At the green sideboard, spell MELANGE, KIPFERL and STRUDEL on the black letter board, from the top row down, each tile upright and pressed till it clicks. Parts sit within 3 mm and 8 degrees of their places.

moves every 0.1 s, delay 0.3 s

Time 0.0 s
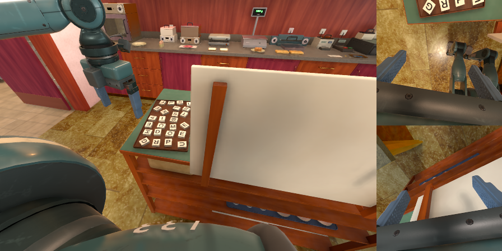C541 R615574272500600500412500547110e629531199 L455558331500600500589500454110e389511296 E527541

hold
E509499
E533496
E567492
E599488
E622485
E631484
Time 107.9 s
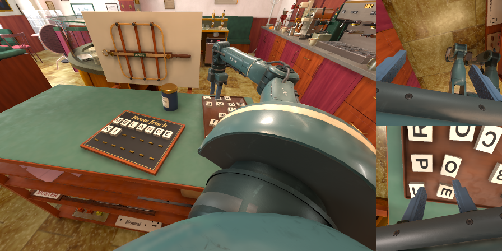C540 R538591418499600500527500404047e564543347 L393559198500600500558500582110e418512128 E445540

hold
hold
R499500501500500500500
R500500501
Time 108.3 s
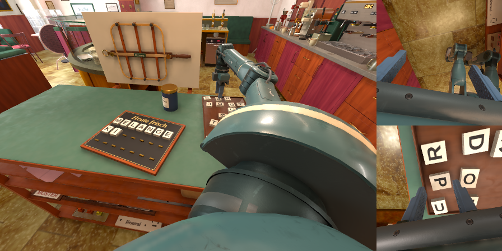C540 R543595426500600500510500400047e553545352 L393559198500600500558500582110e418512128 E445540

R500503499
R501510498500501500500
R501514498500502500500
R501511499
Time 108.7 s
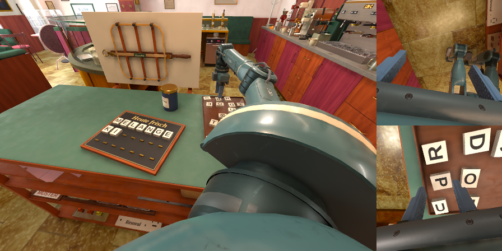C540 R543595426500600500510500400047e553545352 L393559198500600500558500582110e418512128 E445540

R500506499
R500504500
R500503500500500500480
hold
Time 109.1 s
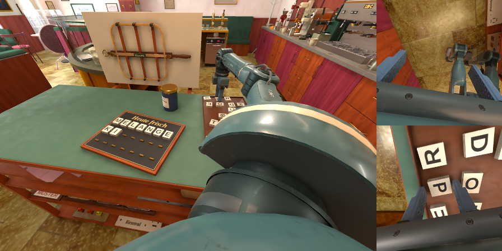C540 R544599425500600500508500400047e555547351 L393559198500600500558500582110e418512128 E445540

hold
hold
hold
hold
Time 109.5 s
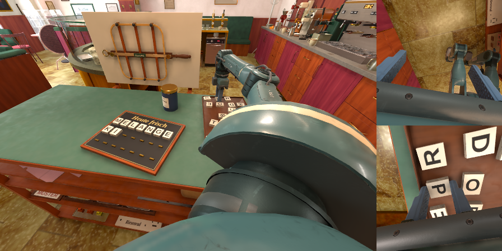C540 R544600425500600500508500400037e555547351 L393559198500600500558500582110e418512128 E445540

R500496500
R500488500
R498483498500498500500
R494485492500494500500
R487488484500488500500
R479491474500481500500
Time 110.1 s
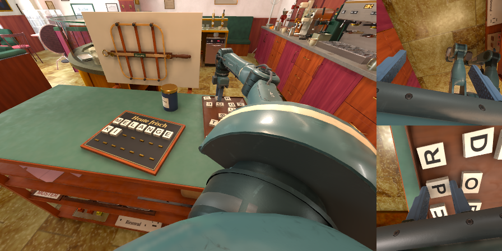C540 R544598425500600500508500400036e555546351 L393559198500600500558500582110e418512128 E445540

R471493466500474500500
R465495460499469500500
R460497457499466500500
R458500458499465501500
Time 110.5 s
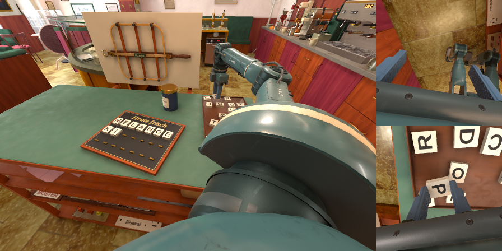C540 R539593420500600500521500402036e563544348 L393559198500600500558500582110e418512128 E445540

R457501459499465501500
R456500461499465500500
R455500462499465500500
R453500464499465501500
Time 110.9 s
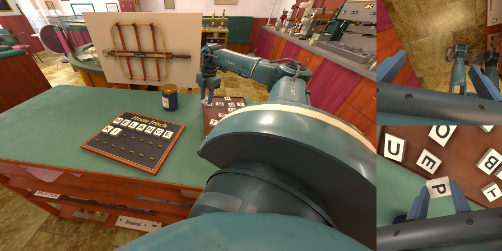C540 R521591401500600501568500427036e570541344 L393559198500600500558500582110e418512128 E445540

R453500466500466501500
R452500467500466500500
R451500469500465500500e467512513
R450500471500465500500e461509513
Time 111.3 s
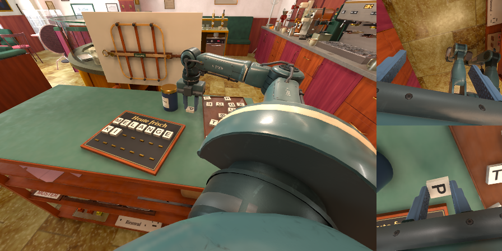C540 R501591385500600500596500472036e566543346 L393559198500600500558500582110e418512128 E445540

R449500472499466500500e458511511
R448500473499466501500
R448500475500466501500
R448500476500466500500
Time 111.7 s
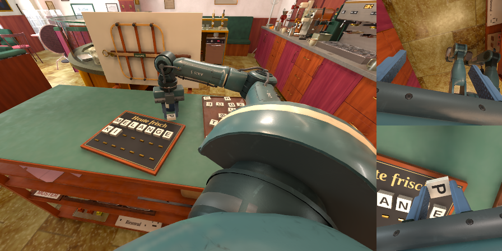C540 R480591371500600500597499524036e551548352 L393559198500600500558500582110e418512128 E445540

R448501479500467500500
R451502482500469501500
R459503485500474501500
R471504490500482501500
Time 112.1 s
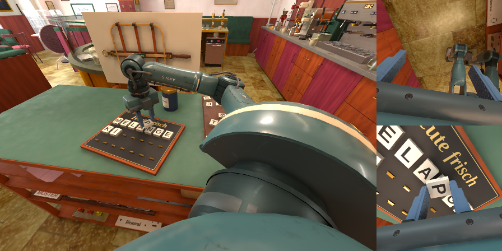C540 R457591360501600500572500569036e530553355 L393559198500600500558500582110e418512128 E445540

R483504495500489501500
R493502498
hold
hold
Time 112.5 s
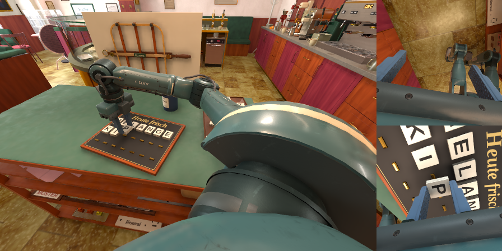C540 R439592354500600500540500592036e512554353 L393559198500600500558500582110e418512128 E445540

R500505500
R500510500
R500511500
R500509500
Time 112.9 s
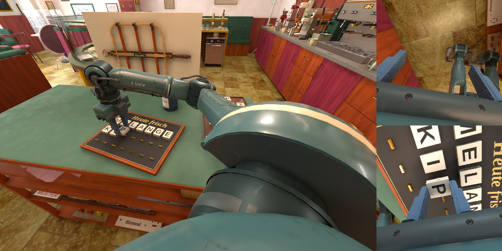C540 R437593353500600500537500593036e511554353 L393559198500600500558500582110e418512128 E445540

R500511500
R500514500
R500518500
R500522500
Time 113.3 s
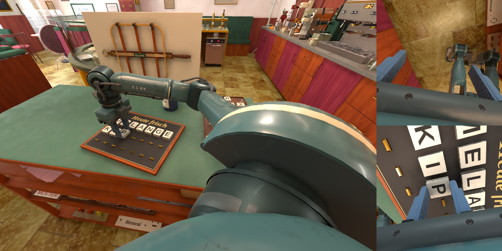C540 R437596353500600500537500593036e511556352 L393559198500600500558500582110e418512128 E445540

R501523500
hold
hold
hold
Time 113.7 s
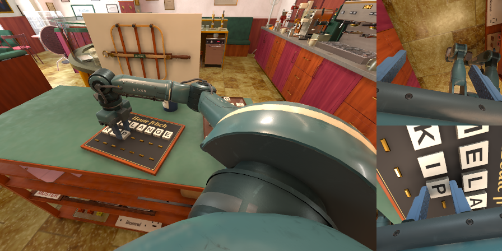C539 R436598354499600500537500593036e511557353 L393559198500600500558500582110e418512129 E445540

R500512501
R500503501499500499510
R500501501
R500499500
hold
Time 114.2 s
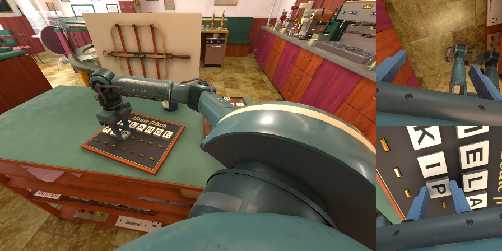C539 R437598353499600500537500593036e511557353 L393559198500600500558500582110e418512129 E445540

R500497500
R500491500
R501485500
R507486499
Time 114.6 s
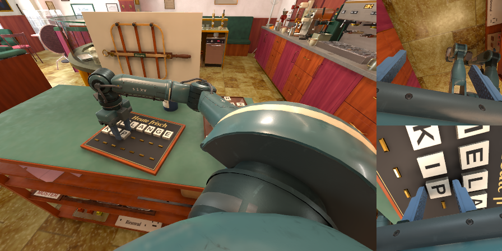C540 R437598353500600500537500593046e511556352 L393559198500600500558500582110e418511128 E445540

R517491499500499500500
R531495499
R544496498500498499500
R554497497500498499500
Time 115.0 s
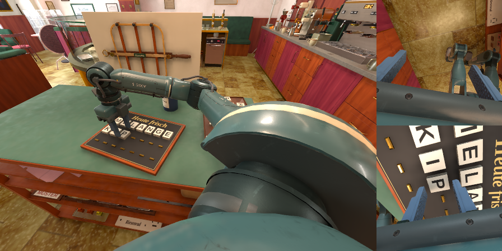C540 R438593353500600500537500593046e512555353 L393559198500600500558500582110e418512128 E445540

R560498496500498500500
R563500496500497500500
R564500496
R564500496499498499500
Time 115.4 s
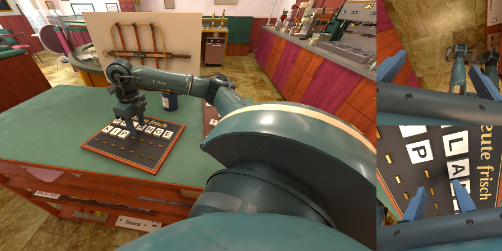C540 R456591352500600500534500594046e529553355 L393559198500600500558500582110e418512128 E445540

R564500496499497499500
R563500496499497500500
R563500496499498500500
R563500496500498500500e555467449
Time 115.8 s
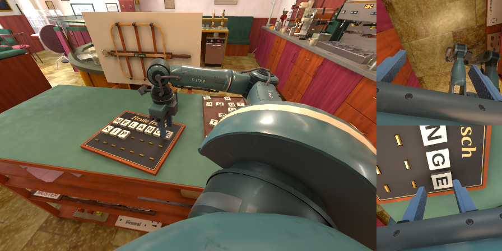C540 R484591350500600501531500595046e558546350 L393559198500600500558500582110e418512128 E445540

R562500496500498500500
R563500496500498500500
R563500497500497499500
R563500497e526487438
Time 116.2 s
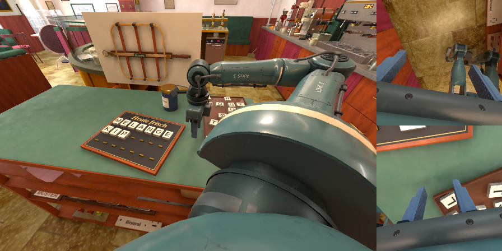C540 R511591348500600500527500596046e585531331 L393559198500600500558500582110e418512128 E445540

R562501497499498500500e520495441
R559503497500498500500
R553505497500498499500
R539507498500498499500
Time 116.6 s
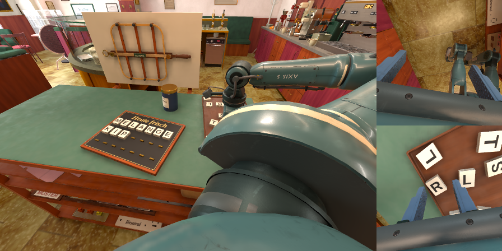C540 R539591346500600500524500597046e600522303 L393559198500600500558500582110e418512128 E445540

R525508499
R512505500
hold
R500500500
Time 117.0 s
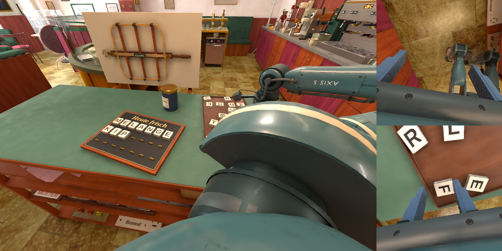C539 R561593345500600500521500598046e603521285 L393559198500600500558500582110e418512128 E445540

hold
R500501500
R500507502
R501513503
R501512503
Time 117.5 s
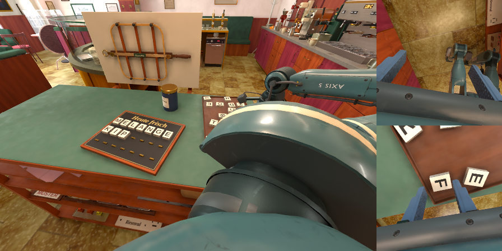C540 R564594344500600500521500598046e604521283 L393559198500600500558500582110e418512128 E445540

R500508501
R500505500
R500503500500500500481
hold
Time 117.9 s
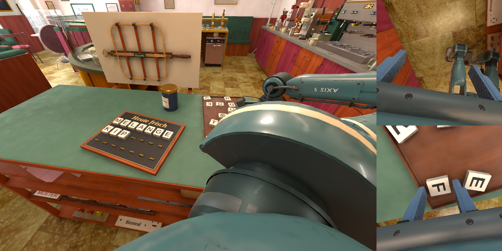C540 R565599345500600500521500598046e604522285 L393559198500600500558500582110e418512128 E445540

hold
hold
R500499500e501504499
R500492500
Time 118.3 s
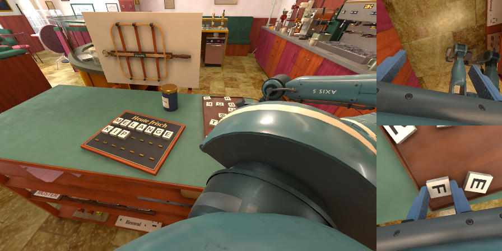C540 R565600345500600500521500598036e604522285 L393559198500600500558500582110e418512128 E445540

R499485500
R492484500
R482487500
R468490501500501500500
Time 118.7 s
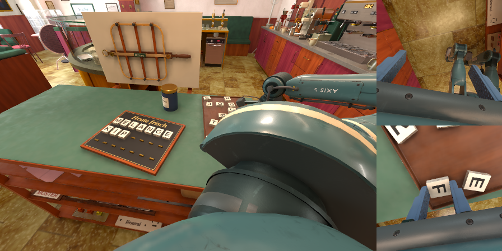C540 R565597345500600500521500598036e604523285 L393559198500600500558500582110e418512128 E445540

R455492501500502500500
R445495501500502500500e491504545
R438497501500503500500e485510556
R435499502500503500500e478513563
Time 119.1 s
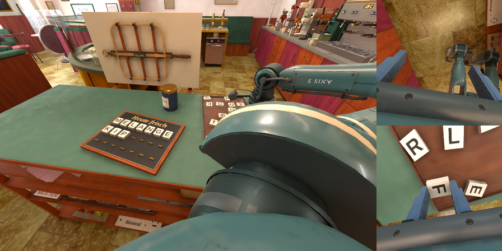C540 R554592346500600500522500598036e603521289 L393559198500600500558500582110e418512128 E445540

R434500502500503500500e469517566
R435500502500503501500e462523563
R435500502500503501500e454531560
R435500502500503500500e446536555
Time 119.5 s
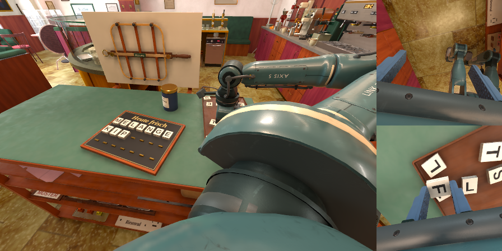C540 R527591347501600500525500597036e596524312 L393559198500600500558500582110e418512128 E445540

R434500502500503500500e439537548
R434501501e434536539
R434500501501502501500
R434500501501503501500
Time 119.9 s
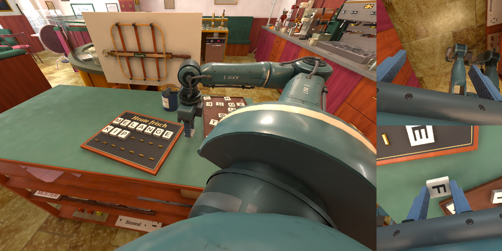C540 R498591348501600500530500595036e576537339 L393559198500600500558500582110e418512128 E445540

R434500501500503500500
R438502501500502500500
R444503501501502501500
R459504501
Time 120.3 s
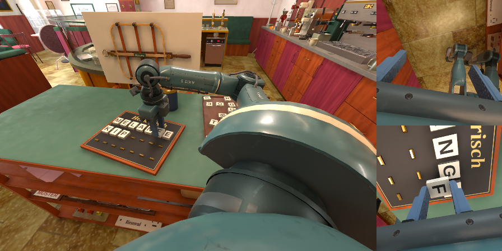C540 R470591349500600500534500594036e547551353 L393559198500600500558500582110e418512128 E445540

R474505501
R488503501500500501500
hold
hold
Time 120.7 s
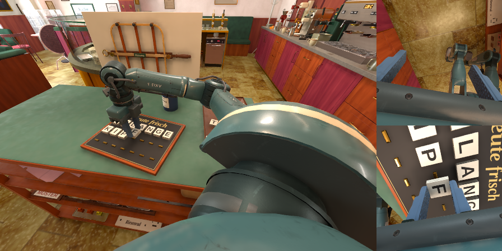C540 R449592349501600500537500593036e522555354 L393559198500600500558500582110e418512128 E445540

hold
R500506500
R500510500
R500510500
